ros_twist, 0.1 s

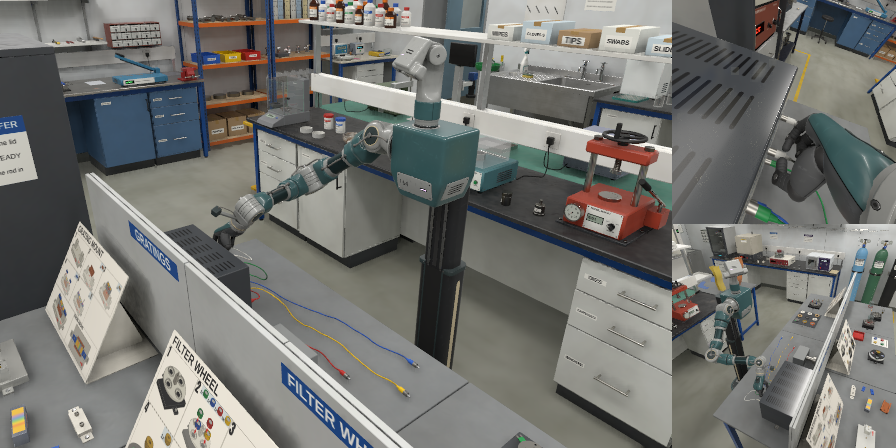R 531 -440 110, 37 7 -93, -6 -99 -10, 4, tips 19 33 106, 18 58 108, 6 45 62, -10 44 56, -22 42 51. Base. Camera 1209 962 946, -59 -69 -42, -77 64 1

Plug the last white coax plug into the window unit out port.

twist: {linear: {x: -0.053, y: 0.090, z: 0.058}, angular: {x: -0.05, y: -0.02, z: 0.24}}
gripper: {position: 0.012}
thumb: {thumb_x: 0.000, thumb_y: 0.000, thumb_z: 0.000}
index: {index_x: 0.000, index_y: 0.000, index_z: 0.000}
middle: {middle_x: 0.000, middle_y: -0.010, middle_z: 0.027}
ring: {ring_x: 0.000, ring_y: -0.006, ring_z: 0.016}
little: {little_x: 0.000, little_y: -0.001, little_z: 0.016}
cmd_vel: {linear: {x: 0.000, y: 0.000}, angular: {z: 0.00}}
